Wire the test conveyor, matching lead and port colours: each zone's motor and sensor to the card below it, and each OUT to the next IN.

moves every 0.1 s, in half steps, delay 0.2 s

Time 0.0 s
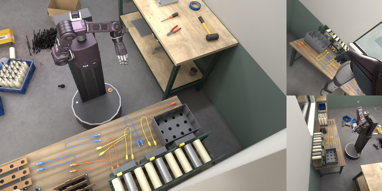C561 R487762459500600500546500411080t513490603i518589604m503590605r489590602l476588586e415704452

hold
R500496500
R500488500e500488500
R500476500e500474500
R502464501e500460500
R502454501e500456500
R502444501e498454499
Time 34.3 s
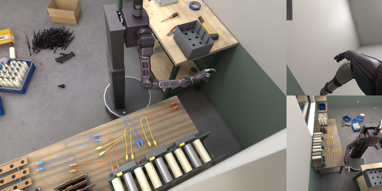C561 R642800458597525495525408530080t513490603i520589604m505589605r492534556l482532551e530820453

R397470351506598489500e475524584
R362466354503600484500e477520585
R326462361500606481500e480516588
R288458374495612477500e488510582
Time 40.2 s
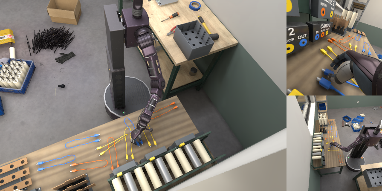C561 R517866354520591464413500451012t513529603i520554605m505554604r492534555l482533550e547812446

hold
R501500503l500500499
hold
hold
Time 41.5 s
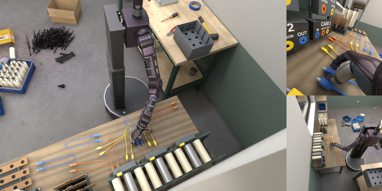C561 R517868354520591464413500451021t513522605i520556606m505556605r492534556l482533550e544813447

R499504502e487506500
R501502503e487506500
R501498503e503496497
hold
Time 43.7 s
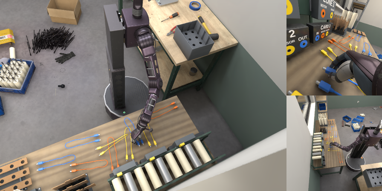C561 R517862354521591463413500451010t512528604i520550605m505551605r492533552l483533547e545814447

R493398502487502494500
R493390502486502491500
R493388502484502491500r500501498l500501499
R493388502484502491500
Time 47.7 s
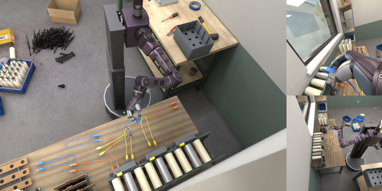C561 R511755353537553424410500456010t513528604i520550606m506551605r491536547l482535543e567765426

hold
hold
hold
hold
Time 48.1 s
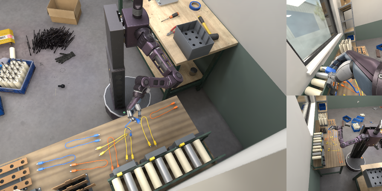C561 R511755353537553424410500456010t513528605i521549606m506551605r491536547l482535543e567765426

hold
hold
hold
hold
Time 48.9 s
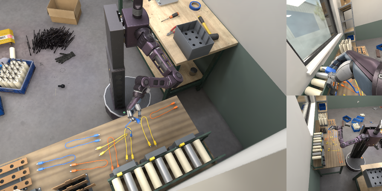C561 R511755353537553424410500456010t513528605i521549606m506551605r491536547l482535543e567765426

hold
B502500496
B510498483
B520495465
B530492448
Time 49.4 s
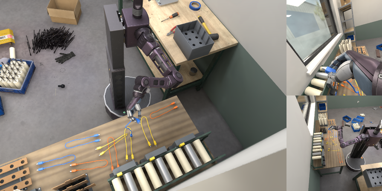C561 R510755353537553424410500456010t513528605i521549606m506551605r491536547l482535543e567765426

B535491439
B537491437
B532492444
B524494457
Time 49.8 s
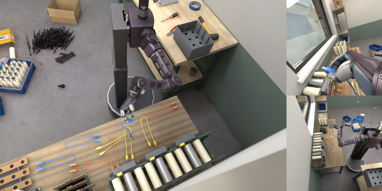C561 R498755352525553419404500471010t513528605i521549606m506551605r491536547l482535543e564765414

B513497476
hold
hold
hold
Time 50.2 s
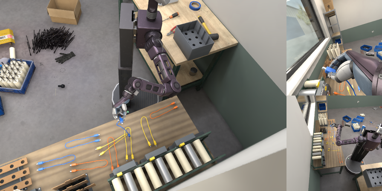C561 R489755352516553417402500481010t513528605i521549606m506551605r491536547l482535543e562765409

hold
hold
hold
hold
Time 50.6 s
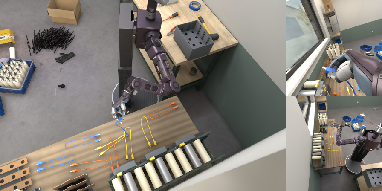C561 R488755353516553417402500481010t513528605i521549606m506551605r491536547l482535543e562765409

hold
hold
hold
hold
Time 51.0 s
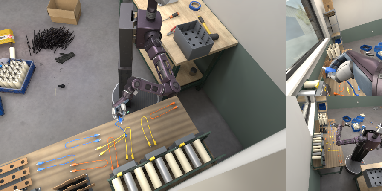C561 R489755353516553417402500481010t513528605i521549606m506551605r491536547l482535543e562765409

R511498504
R522498505502502501500e520496509
R533498509504502501500e536488514
R542498512504502501500e544486519
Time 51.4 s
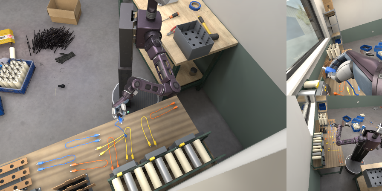C561 R489755353516553417402500481010t513528605i521549606m506551605r491536547l482535543e562765409

R554498514506502502500e553480526
R563498514506502502500e564480536
R575498516508504501500e566488543
R587496518510504501500
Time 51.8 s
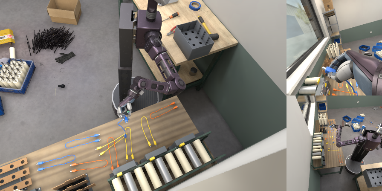C561 R497755354515556418402500482010t513528605i521549606m506551605r491536547l482535543e571762413

R599498520512506502500
R608498523512506502500
R618498524512506502500
R628498527514506502500e564502582
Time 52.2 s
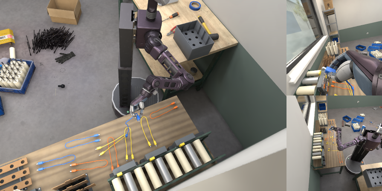C561 R514755357512561422401500486010t513528605i521549606m506551605r491536547l482535543e585762423

R632498528516506503500e562492587
R632498528516506501500e554478585
R632498528515506501500e545466580
R628498527515506501500e537462575
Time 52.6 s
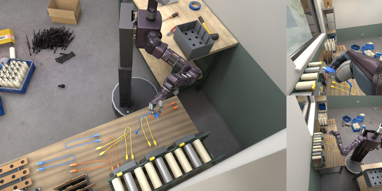C561 R540755362507569428400500490010t513528605i521549606m506551605r491536547l482535543e598762440

R604498523513506500500e525460559
R580498518511504499500e516456541
R565500515508504501500e512464529
R563498514508502501500e506476519
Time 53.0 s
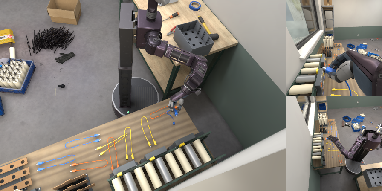C561 R565755367503576435400500494010t513528605i521549606m506551605r491536547l482535543e606755455

R565498515508502501500
R563504514507502498500
R558534515507504498500e503506509
R546564515507504498500e503520516
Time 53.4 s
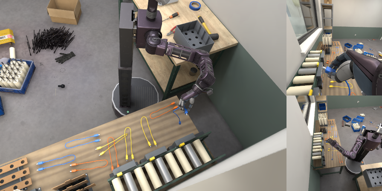C561 R581755370501580440400499497010t513528605i521549606m506551605r491536547l482535543e608750460

R487576515506502500500
R424572515
R386568513503500499500
R380568514504502499500
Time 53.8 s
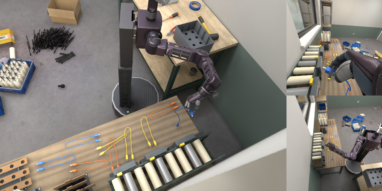C561 R587766372500582443400500499010t513528605i521549606m506551605r491536547l482535543e609754462

R386574513508504501500e493526483
R391580511510506501500e490526474
R396582510512506502500e486526464
R398586511513506500500e483528456
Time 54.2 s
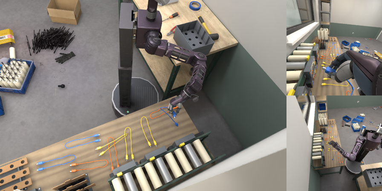C561 R564781375501584445400501500010t513528605i521549606m506551605r491536547l482535543e608762462

R400590510513506500500
R408594504511502499500
R436604490508492501500
R466616476506482500500
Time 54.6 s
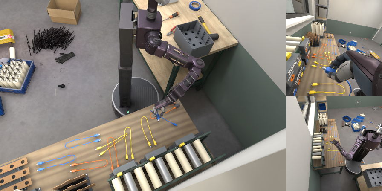C561 R541802377498589454400500504010t513528605i521549606m506551605r491536547l482535543e603770452

R502618461504472501500
R530614453502466501500
R546610448500462500500
R551610447498462499500
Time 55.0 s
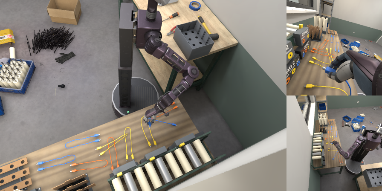C561 R536825371504590458401500490010t513528605i521549606m506551605r491536547l482535543e596783448

R549606447498464499500
R546596448499466497500
R543572445499476497500
R541548446500484500500
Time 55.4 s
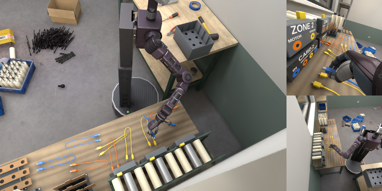C561 R544845361513590459405499468010t513528605i521549606m506551605r491536547l482535543e590792447

R533524452
R523512463
R513504481
hold
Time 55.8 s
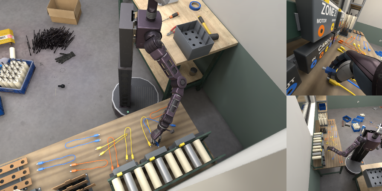C561 R551856350518590461410500457010t513528605i521549606m506551605r491536547l482535543e582797440

hold
hold
hold
R504498493501508498500
R506498487502514501500
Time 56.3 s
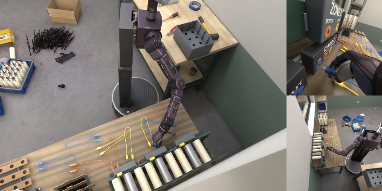C561 R553857347518590461410500457010t513528605i521549606m506551605r491536547l482535543e580797438

R505496485
R504496489
R502498492
R501498496
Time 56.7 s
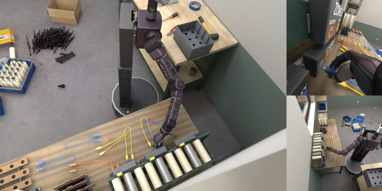C561 R554857345516591461407500462010t513528605i521549606m506551605r491536547l482535543e578796436

R501498498500500500500
hold
hold
R503498497
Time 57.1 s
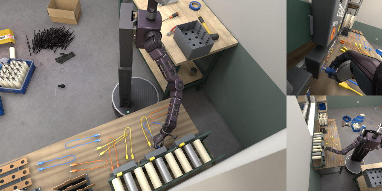C561 R554857344516591461407500462009t513528604i521549605m506551605r491536547l482535543e577796434

R504498495
hold
Rt506521492i497488495m499490495
hold
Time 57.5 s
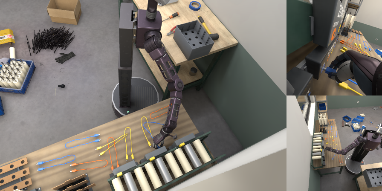C561 R554857343515591461407500462009t512528604i521549605m506551605r491536547l482535543e576796434

hold
R505500497497500497500t507527488i497486494m499488494
R508502496495500496500t507528487i497485494
R511502493492500498500
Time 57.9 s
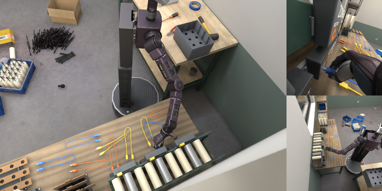C561 R554857343515591461407500462009t512528604i520549605m505550605r491536547l482535543e576796434

R513502487490500497500i499485494m500488494
R511502485490500497500
R511502487491500495500
R513502487493500496500t505527487
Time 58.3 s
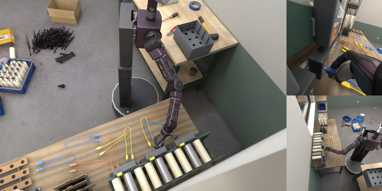C561 R556857342517588456407500463009t512528604i518550606m505550605r491536547l482535543e575797434

R513502485
R509502490496498499500
hold
hold
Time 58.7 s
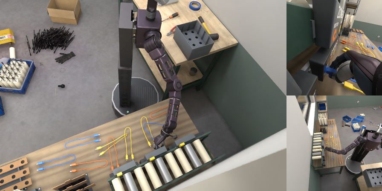C561 R556857341518587454407500464009t510529604i519550606m506551605r491536547l482535543e575798434

R506502500t504521492i499488496m499490496
R503502505t501507498i500496499m500497499e509494505
R503502505t500499500i500501500m500501500
R504500506t499497500i499503500m500503500
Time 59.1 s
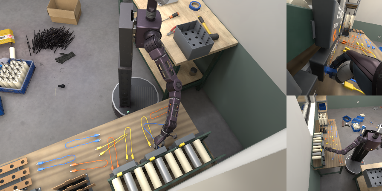C561 R556857341519586453407500463009t510529604i520550606m506551605r491536547l482535543e575798435

R501488509t499495500i499504500m500504500
R497472516500498500500t501494500i499505499m500505500r500500503l500500502
R488468532500492500500t502496500i500504499m499504500r500499503l500499503
R478474549502482501500i501502499m499500500r500498506l501498505
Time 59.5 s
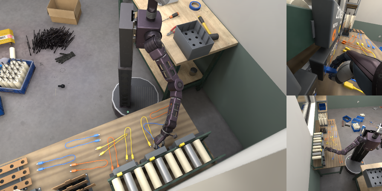C561 R556856342519586453407500463016t510526604i520554606m506555605r491536547l482535543e577797436

R466486565504474501500i501500500r500499503l500499503e521520551
R459494573503466503500r500500503l500500502
R456498578501460503500r500500502l500500501
R459498581501458503500l501500501
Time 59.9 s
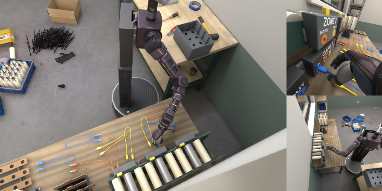C561 R552851351524587456412501453022t512522604i520557605m505557605r491534552l482533547e584795443

R466498579502460501500r500500502l501500501
R475498576502460501500l500500501
R494498570501460503500r500500501l500500501
R518498561501460503500
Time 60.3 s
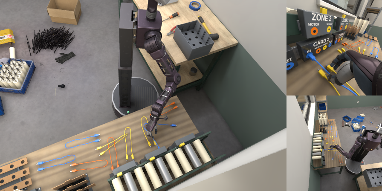C561 R545851367533588466428500431022t512522604i520556605m505556605r491534554l482533548e576812459

R544500552502460501500
R563500546502460501500e490510543
R575500541501460503500e522492530
R583500542501460503500e548476522
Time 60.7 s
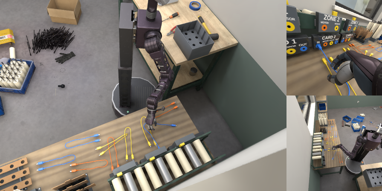C561 R548851380540589477451500413022t512522604i520556605m505556605r491534555l482533549e567820472

R582500539501462503500e554470515
R579502536501462503500e549468512
R564514523499470502500e537474502
R548528507500478500500e528480492
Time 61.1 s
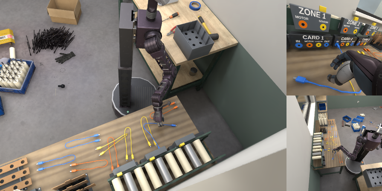C561 R564851389543590490477500403022t512522604i520556605m505556605r491534555l482533549e575816478

R534534498e523482487
R526528498500496500500e523480487
R515518501e517486493
R506506502e508494496
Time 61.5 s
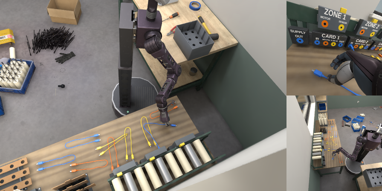C561 R575856391543590497493500400022t512522604i520556605m505556605r491534555l482533549e581812477

Re501500498
R499498502
hold
hold
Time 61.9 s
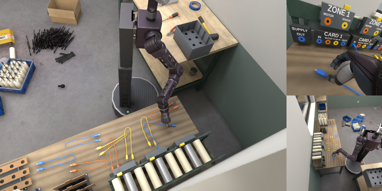C561 R577858391543590497493500400022t512522604i520556605m505556605r491534555l482533549e583810476

R510506501
R520514502e516486497
R531522502500502500500e523478493
R534526500e519482494
R527528500
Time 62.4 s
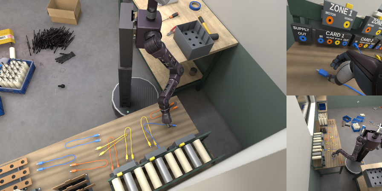C561 R580861391543590497493500400022t512522604i520556605m505556605r491534555l482533549e586808476

R516526501500502500500
R506522502
R502516501
R499508502
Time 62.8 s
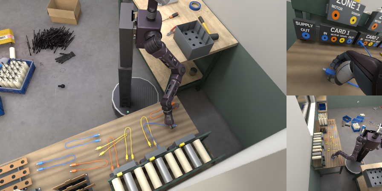C561 R585866391543590496492500400022t512522604i520556605m505556605r491534555l482533549e586807475

R499502502
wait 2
R499500502
R499502502
R499504502
R499498502
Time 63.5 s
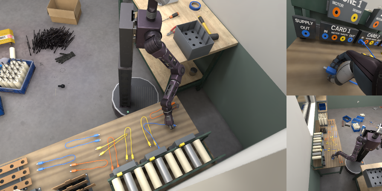C561 R585868391543590496491500400022t512522604i520556605m505556605r491534555l482533549e586808475

R499498502
hold
hold
hold
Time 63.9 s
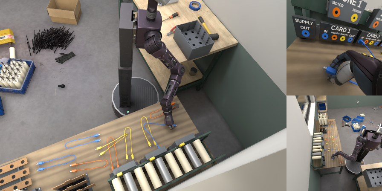C561 R585868391543590496491500400022t512522604i520556605m505556605r491534555l482533549e585808475

hold
Rt501502500i500497500m500497500l501500501
Rt501504500i500495500m500496500
Ri500495500m500496500
Ri500495500m500495500
Rt500503500i500495500m500495500
Rt500498500i500494500m500495500
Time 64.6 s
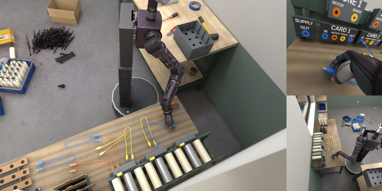C561 R585868391543590496491500400014t513525604i520552605m505552605r491534555l482533550e585808475

Rt500502499i499498499m500499499
Rt501511497i499496498m500497498r500500498l500500498
Rt502520494i498494497m499494497
Rt502516495i499494497m499495497r500500497
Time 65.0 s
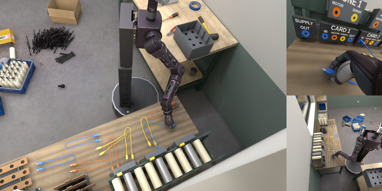C561 R585868391543590496491500400013t513524604i520548605m506550605r491534555l482533550e585808475

Rt501513496i499494498l501500498
R499488502t501512496r500500498
R499476502r500500498l501500498
R499462502500504500500
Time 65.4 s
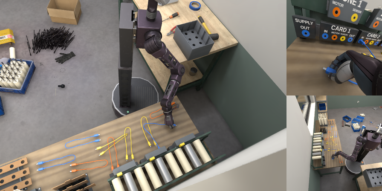C561 R585867391543590496491500400010t513527604i520550605m505550604r491534552l483533547e586808476

R499456502500510500500m500494498r500500498l500500498
R501460503500520500500e540456500
R501470503500526500500e550442495
R501476504500530500500t501513496i498492497r500501498l500501498e546442496
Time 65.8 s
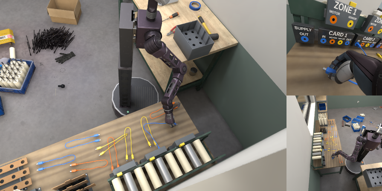C561 R584860391543590494487500401010t513527604i520550605m505550605r492534550l482533545e589805476

R501478504499530502500t501512496i499493497e538446500
R501478504500528500500r500501498
R499480502500524500500l500501499
R499486502500518500500
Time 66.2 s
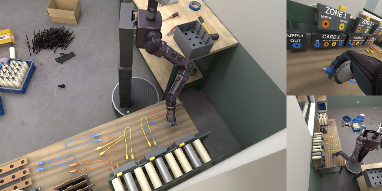C561 R585856391541590485467500406010t512527604i520549605m505550605r492535548l482534543e598794476

R499490502500514500500
R499492502500508500500i498494498r500501499
hold
R499498502
